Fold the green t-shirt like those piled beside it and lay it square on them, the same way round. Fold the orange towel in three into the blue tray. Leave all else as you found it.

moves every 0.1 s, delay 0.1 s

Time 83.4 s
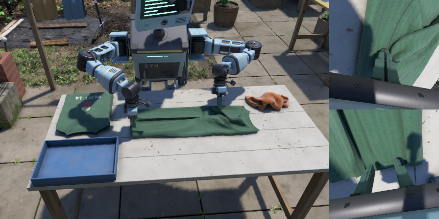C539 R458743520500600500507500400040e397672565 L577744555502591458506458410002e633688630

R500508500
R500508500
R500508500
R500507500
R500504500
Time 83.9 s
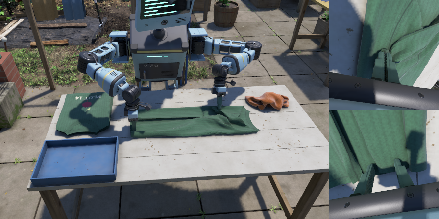C539 R458747520500600500507500400040e397674564 L577744555502591458506458410002e633688630

hold
hold
R500500499500500500494
R500500498500500500488
R500500498
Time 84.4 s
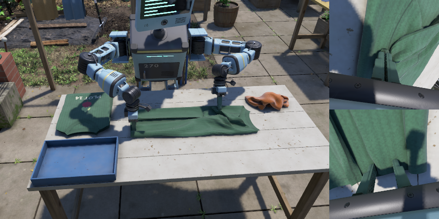C539 R458748520500600500507500400028e397675564 L577744555502591458506458410002e633688630

R500500497500500500493
R500500497
R500501498500500500495
R500501498
R500500497500500500494
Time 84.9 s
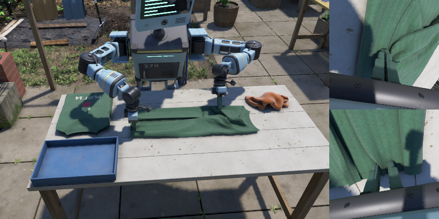C539 R458748518500600500507500400016e398675564 L577744555502591458506458410002e633688630

R501500497
R501501497500500500496
R500500497
R500500498
R500501498
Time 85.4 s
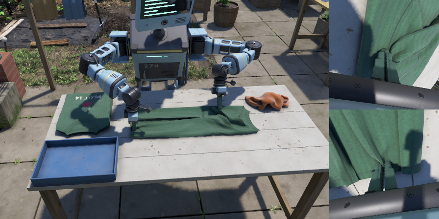C539 R458748517500600500507500400005e399675563 L577744555502591458506458410002e633688630

R500501498
R500500498
hold
hold
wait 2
L500498499
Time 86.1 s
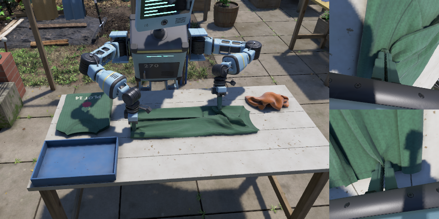C539 R458748516500600500507500400005e399675563 L577744555502591458506458410002e633688630

R500497498499500500500e501494501 L500488495499500500500
R500492495498500500500 L501477489498500500500
R501490494497500500495 L502473486498500500500
R501490493496500499500 L502473484498500499500
R500490493496500499500 L502473482497500499500
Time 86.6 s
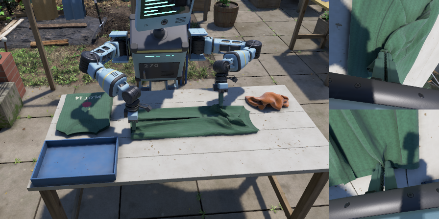C539 R459745514500600496507496400003e400673563 L578734550503590456506456411002e632686628

R500490493497500500500 L501473481
R501490492497500500500 L502474480498500500500
R501490491497500500500 L502475478497500500500
R500491490497500500500 L502476477
R500492490496500500500 L502477476498500500500
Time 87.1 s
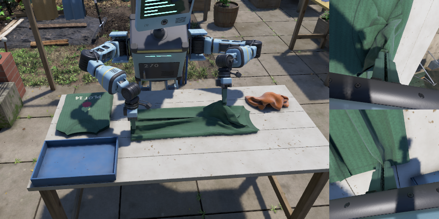C539 R459739510501600490507490401003e400671564 L579720538503588452506452413002e630682621

R500492490496500500500 L502479475497500500500e493491486
R501492490497500500500 L502479473e492488485
R501492489497500499500 L503481473498500500500
R500492488497500499500 L503483472497500500500
R500494488497500500500 L503485471497500500500
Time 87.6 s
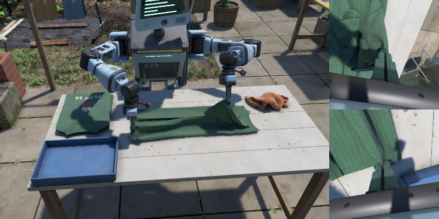C539 R459734503501599484507484402003e401669564 L581708522503585448506448415002e625676611

R501494489496500500500 L502487471
R501495489496500500500 L502489470497500500500
R500496488497500500500 L503490470
R501497488497500500500 L503493471497499499500
R501497488496500500500 L503495470e487496484
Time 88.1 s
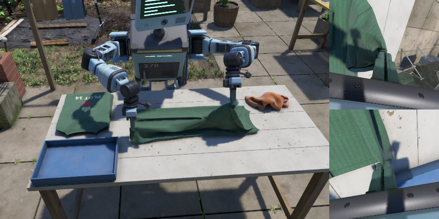C539 R459732497501598478507478403003e403669563 L582702507503584445506445417002e619674603

R500498488496500500500 L503497470497500500500e487495485
R500498488497500499500 L503499471
R501499489497500499500 L503502471497500500500
R501500489497500500500 L502503471
R500501489497500500500 L502506473498500500500
